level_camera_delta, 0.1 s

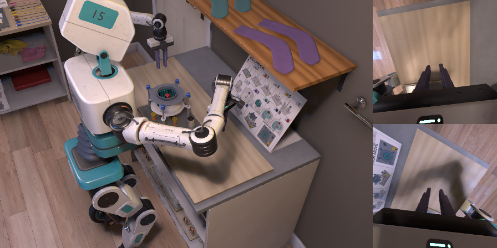R 146 1170 1189, 0 100 1, -70 0 -72, 28. L -128 1197 1713, 0 100 0, 89 0 46, 29. Base. Camera 2142, 0 69 72, 100 0 0

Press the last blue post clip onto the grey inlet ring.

R521509460499500500500 L500500500500500500500 B500500500
